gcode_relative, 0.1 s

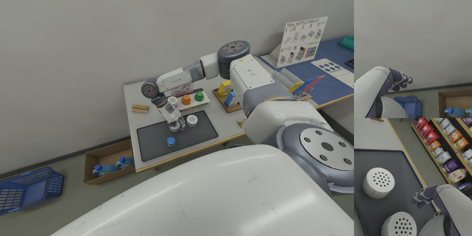R 411 -160 61, 0 0 -100, -88 -47 0, 88, tips 15 -5 124, 23 98 125, 6 98 125, -9 40 66, -21 39 59. L 420 306 451, 0 0 -100, -93 -36 0, 96, tips 15 12 123, 21 -106 124, 4 -106 125, -13 -107 122, -28 -104 102. Base. Head -26 57. Camera 113 -31 601, 49 -24 -84, -44 -90 0

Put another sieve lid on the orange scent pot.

T1 G91 G1 X-0.3 Y-0.9 Z-7.1 A0.0 B0.0 C0.0 S77.7
